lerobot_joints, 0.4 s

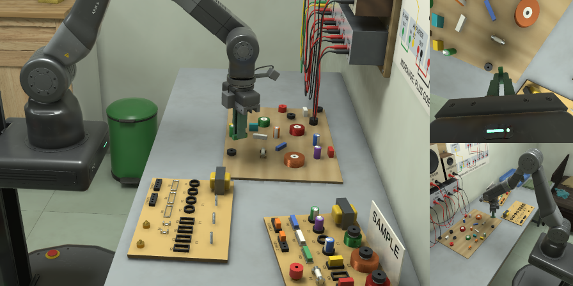R joints -5 39 91 0 50 -27, 543 -25 95, 0 0 -100, 52 -85 0, 9. Torso joints 405. Base. Camera 565 -1333 735, -6 89 -46, 100 7 1
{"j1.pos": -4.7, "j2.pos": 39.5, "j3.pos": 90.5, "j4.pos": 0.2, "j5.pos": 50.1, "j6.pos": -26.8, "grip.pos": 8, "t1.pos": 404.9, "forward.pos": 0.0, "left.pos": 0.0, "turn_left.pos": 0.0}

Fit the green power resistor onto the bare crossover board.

{"j1.pos": 4.0, "j2.pos": 36.4, "j3.pos": 96.7, "j4.pos": -0.4, "j5.pos": 46.8, "j6.pos": 1.6, "grip.pos": 6, "t1.pos": 404.9, "forward.pos": -0.1, "left.pos": 0.0, "turn_left.pos": 0.0}
